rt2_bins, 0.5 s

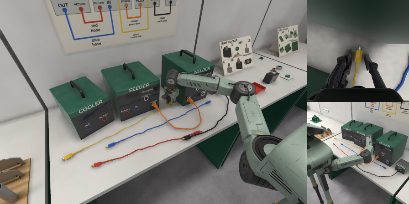R 845 -52 874, 21 -17 -96, -95 -29 -16, 34. Base. Camera 176 449 1552, 68 -37 -63, -48 -88 0

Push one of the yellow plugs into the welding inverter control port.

0 128 128 128 128 128 128 255 128 128 128
